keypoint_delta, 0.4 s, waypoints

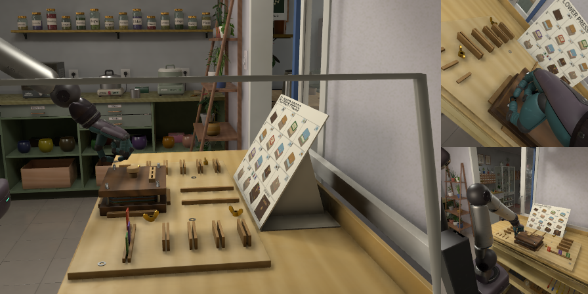R -291 333 1234, 3 100 1, 95 -3 32, 3, tips 18 33 106, 18 58 108, 7 44 67, -10 41 60, -22 40 54. Base. Camera 427, 0 23 97, 100 1 0

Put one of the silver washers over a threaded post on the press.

R497502492503499502495500499t500502499i501497499m500500500r500500500l500500500
